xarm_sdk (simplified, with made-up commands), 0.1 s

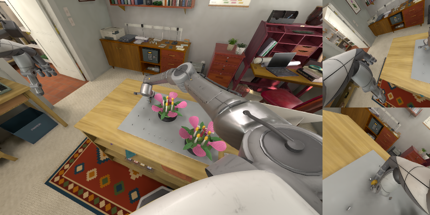R 802 -234 32, 0 0 -100, 82 -57 0, 7, tips 16 33 134, 17 66 136, 7 47 80, -11 43 71. L 587 193 483, 0 0 -100, -100 0 0, 104, tips 9 10 133, 25 -112 135, 6 -113 135, -11 -113 131. Base. Head -25 47. Camera 130 -33 695, 62 -29 -73, -42 -91 0
right.set_servo_cartesian([802.1, -234.0, 31.8, 180.0, 0.1, 55.0])
right.set_gripper_position(61)
right.move_thumb(15.7, 33.0, 133.8)
right.move_index(16.7, 66.0, 135.5)
right.move_middle(7.0, 47.3, 80.3)
right.move_ring(-10.6, 43.5, 71.0)
left.set_servo_cartesian([586.9, 192.9, 483.0, 179.9, 0.0, -90.0])
left.set_gripper_position(850)
left.move_thumb(8.8, 9.9, 133.1)
left.move_index(24.9, -112.5, 134.8)
left.move_middle(6.5, -112.5, 135.3)
left.move_ring(-11.4, -113.3, 131.3)
base.move(0.0, 0.0, 0.0)
head.move(-24.8, 46.9)

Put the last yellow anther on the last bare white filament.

right.set_servo_cartesian([802.4, -233.9, 31.7, 180.0, 0.1, 55.0])
right.set_gripper_position(23)
right.move_thumb(15.7, 36.0, 133.8)
right.move_index(16.7, 61.0, 135.5)
right.move_middle(6.9, 47.4, 80.5)
right.move_ring(-10.6, 43.5, 71.1)
left.set_servo_cartesian([587.3, 192.9, 482.8, 179.9, 0.1, -90.0])
